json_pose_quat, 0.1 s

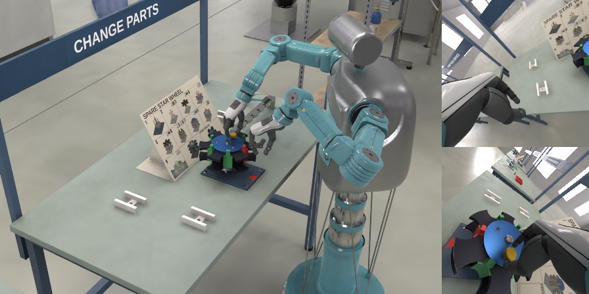R 480 -119 162, 0 0 -100, 80 60 0, 21, tips 14 21 124, 15 72 125, 7 43 70. L 402 300 347, 0 0 -100, -100 0 0, 6, tips 15 -32 124, 16 -62 125, 6 -44 74. Base. Camera 541 1841 1348, -1 -84 -54, -100 0 1
{"right": {"position": [0.480, -0.119, 0.162], "rotation": [0.000, -0.449, -0.894, -0.001], "gripper": 0.021, "thumb": [0.014, 0.021, 0.124], "index": [0.015, 0.072, 0.125], "middle": [0.007, 0.043, 0.070]}, "left": {"position": [0.402, 0.300, 0.347], "rotation": [0.001, 0.709, -0.706, -0.001], "gripper": 0.006, "thumb": [0.015, -0.032, 0.124], "index": [0.016, -0.062, 0.125], "middle": [0.006, -0.044, 0.074]}, "base": [0.000, 0.000, 0.000]}

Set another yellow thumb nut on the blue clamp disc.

{"right": {"position": [0.477, -0.123, 0.186], "gripper": 0.025, "thumb": [0.015, 0.019, 0.124], "index": [0.016, 0.074, 0.125], "middle": [0.007, 0.044, 0.073]}, "left": {"middle": [0.006, -0.044, 0.073]}}
